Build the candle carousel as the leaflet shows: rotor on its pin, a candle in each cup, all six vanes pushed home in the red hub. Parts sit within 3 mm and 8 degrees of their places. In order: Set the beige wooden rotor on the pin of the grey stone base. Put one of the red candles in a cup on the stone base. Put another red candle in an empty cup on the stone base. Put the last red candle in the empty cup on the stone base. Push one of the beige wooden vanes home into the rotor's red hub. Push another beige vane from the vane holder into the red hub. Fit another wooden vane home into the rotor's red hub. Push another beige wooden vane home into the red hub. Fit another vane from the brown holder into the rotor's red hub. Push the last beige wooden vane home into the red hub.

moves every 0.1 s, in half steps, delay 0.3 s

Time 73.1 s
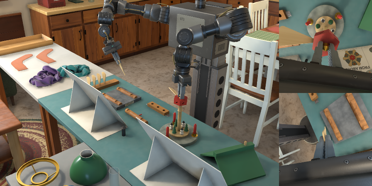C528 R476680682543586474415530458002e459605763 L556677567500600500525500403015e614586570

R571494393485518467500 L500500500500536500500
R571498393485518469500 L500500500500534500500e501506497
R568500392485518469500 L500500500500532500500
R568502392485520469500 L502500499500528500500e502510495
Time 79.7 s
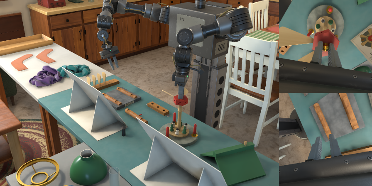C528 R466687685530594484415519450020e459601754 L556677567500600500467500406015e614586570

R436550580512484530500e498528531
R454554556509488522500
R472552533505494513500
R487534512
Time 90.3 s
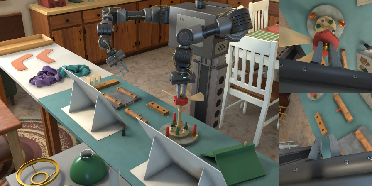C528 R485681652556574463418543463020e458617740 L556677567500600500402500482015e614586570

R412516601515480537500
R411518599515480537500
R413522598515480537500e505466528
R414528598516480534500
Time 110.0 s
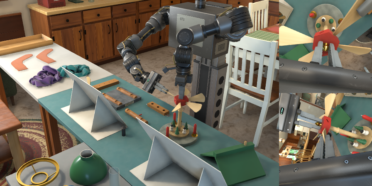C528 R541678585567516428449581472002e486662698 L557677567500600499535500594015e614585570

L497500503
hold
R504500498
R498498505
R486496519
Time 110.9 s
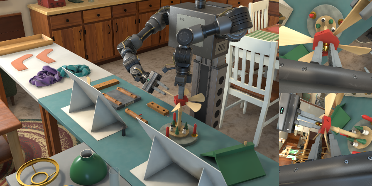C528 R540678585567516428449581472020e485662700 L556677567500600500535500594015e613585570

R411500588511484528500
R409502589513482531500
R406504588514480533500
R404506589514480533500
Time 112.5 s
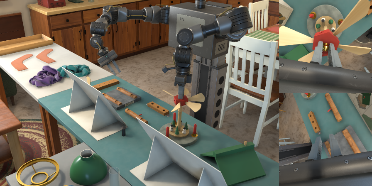C528 R472681649553578467417540461020e460612731 L556677567500600500535500594015e613585570

R397520587515480537500e507464497
R397524587515480537500e502484506
R399530586515480537500e499498507
R403540585515480537500e495510513
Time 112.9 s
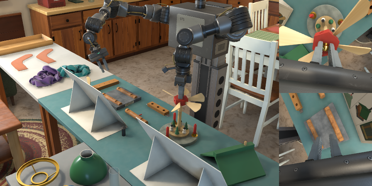C528 R453684666537591480415524453020e461602732 L556677567500600500535500594015e613585570

R413550579514482535500e492522516
R423560570513484531500e490530519
R445560551510488524500e492532512
R468552528506492515500e494530507
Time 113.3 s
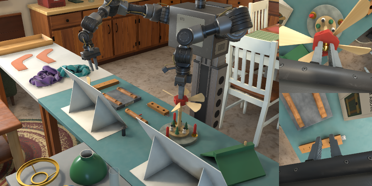C528 R434690682517598492418509444020e461601734 L556677567500600500535500594015e613585570

R487536510e497520499
R496518502e499510498
Re500502500
hold
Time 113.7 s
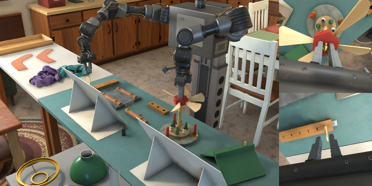C528 R422701693501600500422501438020e459607737 L556677567500600500535500594015e613585570

hold
hold
hold
R500498500
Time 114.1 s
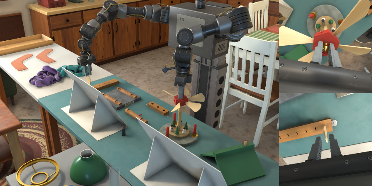C528 R422703693500600500422500437020e459608736 L556677567500600500535500594015e614585570

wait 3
R500510500
R500520500
R500534500
R500538500
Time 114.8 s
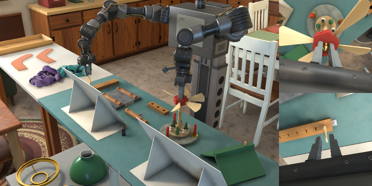C528 R422703693500600500422500437020e459608736 L556677567500600500535500594015e613585570

R500536500500498500500
R500526500
hold
R500504500
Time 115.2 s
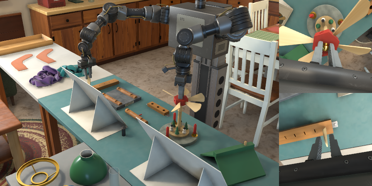C528 R422709693500600500422500437020e459612735 L556677567500600500535500594015e613585570

R500500500
R500500500500500500480
hold
hold
hold
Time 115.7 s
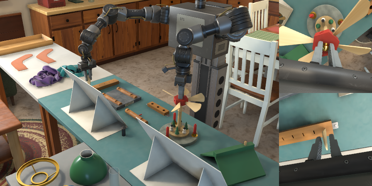C528 R422712693500600500423500437020e459614735 L556677567500600500535500594015e613585570

hold
hold
R500482500
R502464499 L500500500500504500500
R508438493496504495500 L500500500500508500500
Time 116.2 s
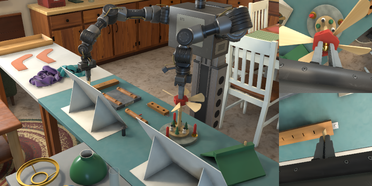C528 R422712693500600500423500437002e459614735 L556677567500600500535500594015e613585570

R517424484494508490500 L502500499500512500500
R535412469492512480500 L502500499500516500500
R553412455491514473500 L500500500500520500500
R571418441488516470500 L500500500500524500500e502510495
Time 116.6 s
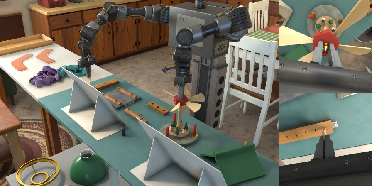C528 R423704692502600498422500438002e459610736 L556677567500600500538500592015e613585570

R584430436488516470500 L500500500500526500500
R593442432487516469500 L500500500500530500500
R598454428487516469500 L500500500500532500500
R600464427487516469500 L500500500500534500500
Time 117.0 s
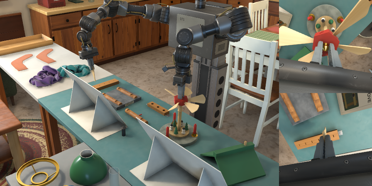C528 R433688683518598491417510445002e460602735 L556678567500600500551500586015e613585570

R603470424487518469500 L500500500500536500500
R603474424487518469500 L500500500500536500500
R603478424487518469500 L501500502500538500500
R603484424485516469500 L501500502502538499500
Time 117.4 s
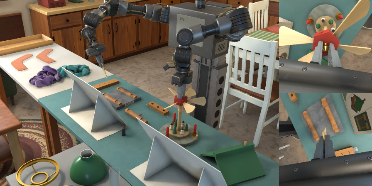C528 R452679669535592480415522453002e460601736 L556678567500600500568500573015e613586570

R602488422485518467500 L500500500502536499500e501504497
R602490422485518467500 L500500500500534500500e502512495
R601492420486518467500 L500500500500534500500
R600494418486518467500 L500500500500532500500
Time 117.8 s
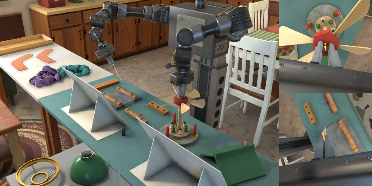C528 R471675654549581468415536460002e459608736 L556678567500600500584500554015e613585570

R600496418485518467500 L502500499500528500500
R600498416485520467500 L502500499500526500500
R596500418485520467500 L500500500500522500500
R597504415486520467500 L500500500500518500500
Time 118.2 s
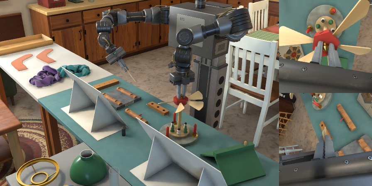C528 R491673639560566455420550466002e459620734 L556678567500600500594500534015e614586570

R593506415485520467500 L500500500500514500500
R591508411485520467500 L500500500500510500500
R589508410485520467500 L500500500500508500500
R583512408486520467500
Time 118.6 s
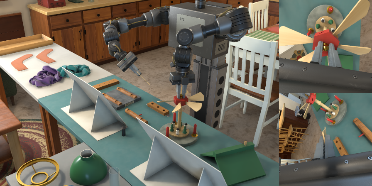C528 R509673623566548443428563470002e461636728 L556678567500600500598500520015e614586570

R578516406486520467500
R568518407486518471500
R558520416488516477500
R543516437494510485500
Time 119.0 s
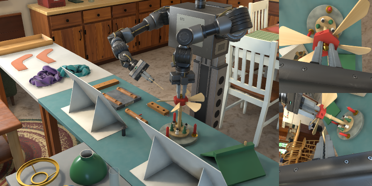C528 R525675606567528431440575472002e469653719 L556678567500600500599500516015e613585570

R530510457497506493500
R515504479
R508504493
hold
